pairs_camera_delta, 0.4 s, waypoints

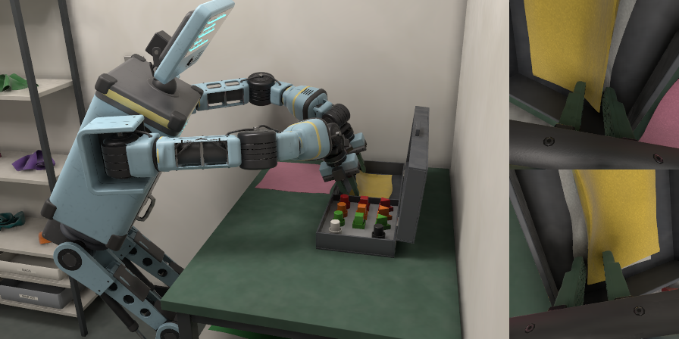R 296 74 1606, 42 82 38, 87 -26 -41, 22. L 353 0 1777, 43 81 39, -87 27 40, 22. Base. Camera 718, -5 -93 -37

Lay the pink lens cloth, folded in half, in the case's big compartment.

R: position x=-4 y=-9 z=-3 rotation rx=+1.9 ry=-0.8 rz=+0.3 | L: position x=-4 y=-9 z=-3 rotation rx=+1.5 ry=-0.8 rz=+0.4 | base forward=+0 left=+0 turn_left=+0.0
